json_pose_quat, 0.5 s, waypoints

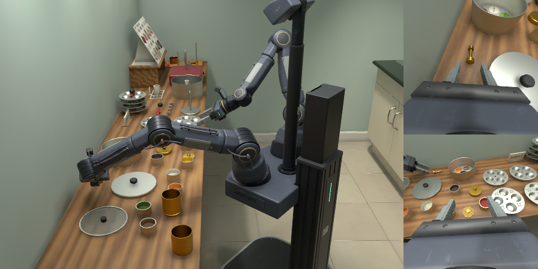R 408 71 190, 71 50 -50, 58 -82 0, 76. L 551 559 45, 58 -50 -65, -65 -76 0, 48. Base. Camera -790 1336 949, 62 -66 -43, -74 -67 -3
{"right": {"position": [0.408, 0.071, 0.190], "rotation": [0.151, -0.826, -0.262, -0.476], "gripper": 0.076}, "left": {"position": [0.551, 0.559, 0.045], "rotation": [0.146, 0.852, -0.314, 0.393], "gripper": 0.048}, "base": [0.000, 0.000, 0.000]}

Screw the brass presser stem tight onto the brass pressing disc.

{"right": {"position": [0.420, 0.108, 0.067], "rotation": [0.155, -0.824, -0.269, -0.474]}, "left": {"position": [0.555, 0.556, 0.040], "rotation": [0.147, 0.851, -0.315, 0.393]}}
